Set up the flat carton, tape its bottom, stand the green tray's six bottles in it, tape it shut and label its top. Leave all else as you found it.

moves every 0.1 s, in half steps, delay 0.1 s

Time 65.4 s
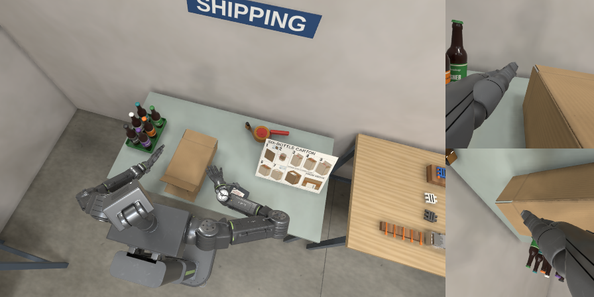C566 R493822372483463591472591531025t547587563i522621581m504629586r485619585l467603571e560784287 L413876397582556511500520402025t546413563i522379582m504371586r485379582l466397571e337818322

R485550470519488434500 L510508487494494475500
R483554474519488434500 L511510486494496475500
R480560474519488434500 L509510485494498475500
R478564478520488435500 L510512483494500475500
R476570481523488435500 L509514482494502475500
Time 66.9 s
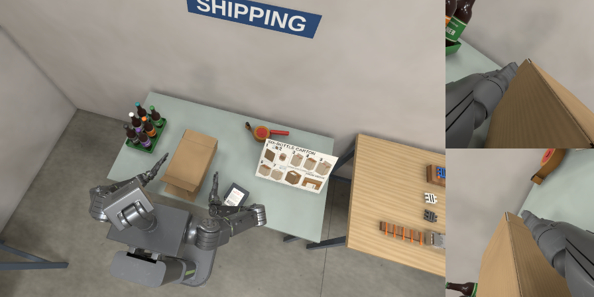C566 R478865363428488568560537571025t547587563i522621581m504629586r485619585l467603571e539812301 L419883388599513504503505400025t546413563i522379582m503371586r485379582l466397571e348824327

R461600511527492455500e399574497 L505516480491510483500
R470576510520496467500e416556496 L505512484494508487500
R482546506511498478500e445532498
hold
hold
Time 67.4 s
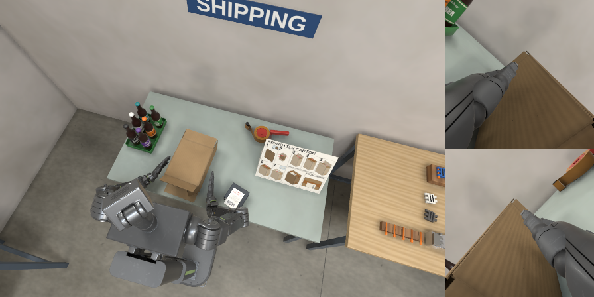C566 R470886366421498562562502579025t547587563i522621581m504629586r485619585l467603571e522826301 L420886384600501497497500400025t546413563i522379582m503371586r485379582l466397571e354827329

hold
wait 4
L498500499
hold
hold
hold
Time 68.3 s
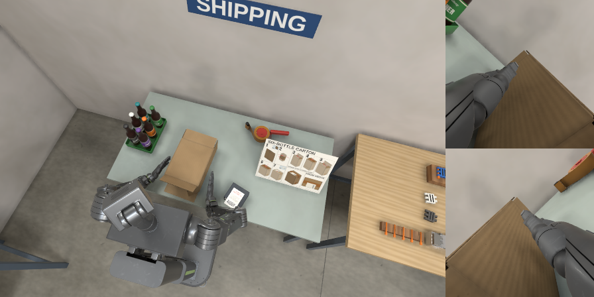C566 R469887366421500562562500579025t547587563i522621581m504629586r485619585l467603571e520826300 L419887384600500496496500400025t546413563i522379582m503371586r485379582l466397571e355827329

R487500502 L511498493
R477500507 L523498488
R466498510 L534498486
R465498512 L537498485
R466498510 L534498486
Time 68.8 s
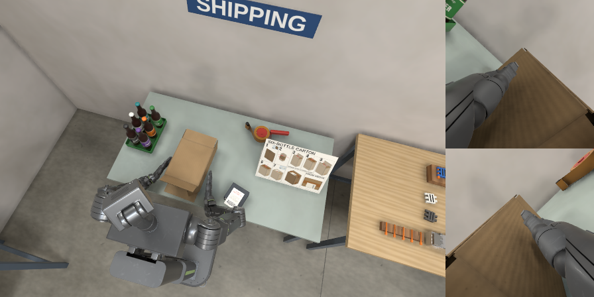C566 R466887367421500562562500579025t547587563i522621581m504629586r485619585l467603571e519827301 L423887383600500496496500400025t546413563i522379582m503371586r485379582l466397571e355827328

R470500510 L529500487
R477500507 L523500488
R484498504 L517498491
R489496503r500502497 Lr500501501
R493494500 L508494495i500502502m500501501r500501501
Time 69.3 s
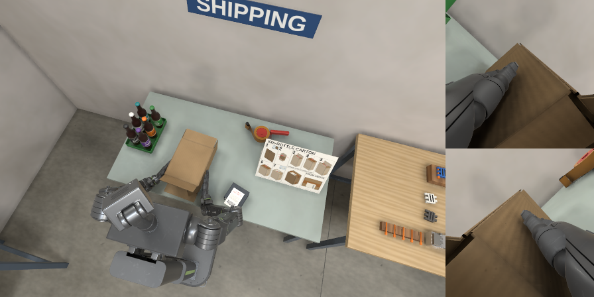C566 R461887369422500562562500578026t547587563i522621581m504630584r485621583l467603571e515828302 L427887381600500497497500400026t546413563i522379581m503370584r485377580l466397571e357828327

R496486500i501499501r500501498 L507486497
R497476501i501499501m500498502r500501498 L505478496i500502501
R497468501m500498503r500501498 L505470496i501501500m501503503
R496466500m500498503r500501497 L505466496m501503504
R497470498i501499501m500497503r501501497 L505468496m501504504r501502503
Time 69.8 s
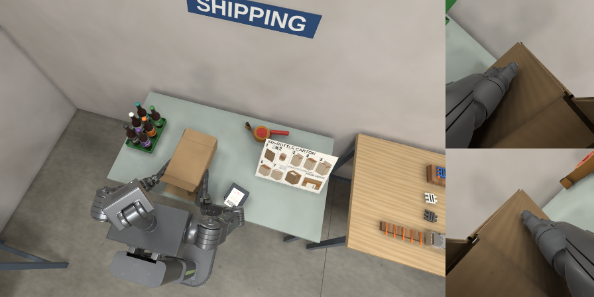C566 R461884369422501563563500578026t547587563i522621581m504630584r485621583l467603571e517827302 L428884381600501498498500400026t546413563i522379580m503369583r485377580l466397571e354828327

R497472498i501499500m500496504r501501497 L505472496m501504505
R497468501498496503500i501499500r501501497 L505468496497504501500m501505505
R497462501493496503500i501499499m500497503r500501496 L504462498495504501500r501503504
R497456501490496505500i501499500r500501495 L504456498491502504500i500503503m501505506r501503504
R497454501488496504500i501499499r500500497 L504452498489502503500m500504505r501504504
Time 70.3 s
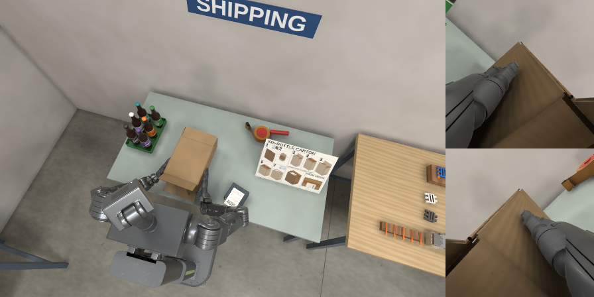C566 R461879369422501563563502578026t547587563i522622580m504630584r485622582l467603571e522825302 L428879381600501498498498400026t546413563i523379580m504370583r485377580l466397571e348825326

R499452502487496506500i501498500r500499501 L507452497486502503500i500499500m500505505r501503503
R498452503487494506500i501498501r500500502 L507450497486502503500m500504505r501503503
R501452505487494506500i501498502r500499503e540468508 L508452498485502505500i500499500m501504505
R501452505486494508500i500498503e539466509 L507452500485500505500
R503452507484494507500 L508454498484500504500
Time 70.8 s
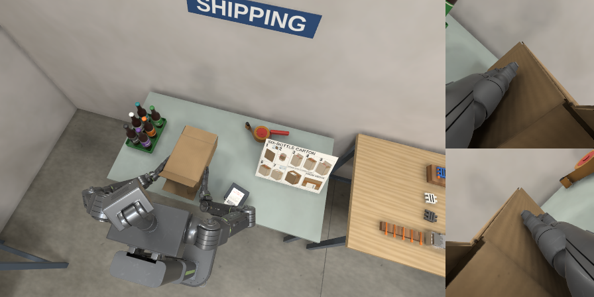C566 R461871369422504562562511578026t547587563i523621578m503631583r485622580l467603571e530820301 L428871381600504498499489401026t546413563i523379581m503371585r485378581l466397571e341820324

R503452507484492507500i500498504m500496505 L510452499484498504500i500500499
R504452509484492507500m500495506r500499502 L510452499482498503500i500501500
R504452509483492509500i500497504 L509452501481498505500
R504452512481490508500i500498502m501494507 L511452502481498505500r501503503
R504452512481490508500i500497503 L512452500481498505500i500499500
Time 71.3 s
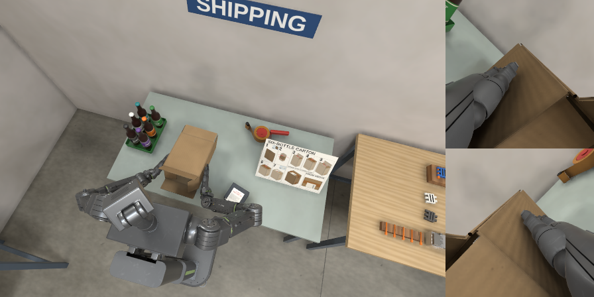C566 R463862371420508559560523577026t547587563i523621580m503630584r485622582l467603571e537814302 L429862382600508501502476403025t546413563i523380581m504371585r485378582l466397571e335818321

R506452513481490508500i501498502 L513450501481498505500
R506450513481490508500i501499502m501494507r499500500 L514450499481496505500r501503504
R506452513479490508500 L514450499479496504500
R507450516479490508500i500498503m501494506r499499501 L513450501479496504500i500499499
R507452516479488508500i500496504m501493507r500499501 L512452503479496504500m500505505
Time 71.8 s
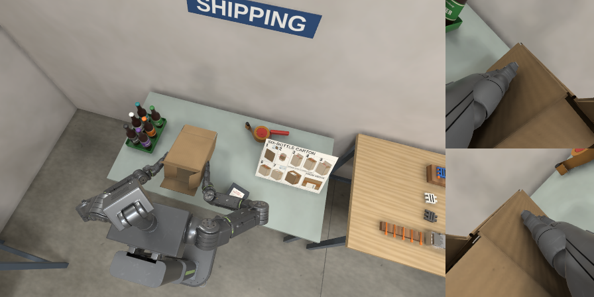C566 R465853374417512555555536575026t547587563i523622580m504630584r485622581l467603571e544806303 L430853383599513503507464407026t546413563i523379581m504370585r485378581l466397571e337822310

R507452516479488508500 L513452506479496504500r501503504
R506452518479488508500i499497504 L513454506477494503500
R506452518479488508500i499497504 L515454507476494504500m501506505r501502503
R508454519477488507500 L516456505476494504500m501506506r501503504
R508456519477488507500i499498503m500494507e518426532 L516456505477494503500m501506506r502504504
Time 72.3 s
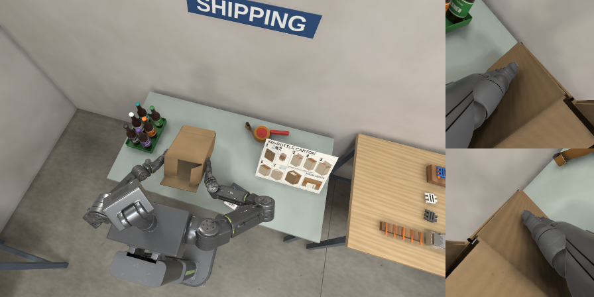C566 R467845377414516549550549571025t547587563i523621582m504629585r485622582l467603571e549796306 L432845385598517506513451414026t546413563i523378580m503371584r485378581l466397571e345828303

R506458520477488507500e512420538 L515458507477494503500e537518515
R506460520477488507500i499497503e510418538 L516460508477494503500r501503503
R508462521476488504500i499495505 L516462508476494502500m500506506r501503504
R508462521476488504500 L516462508477494500500r501504504
R508464521476488504500i500498502m501493507 L518464509477494500500r501503504
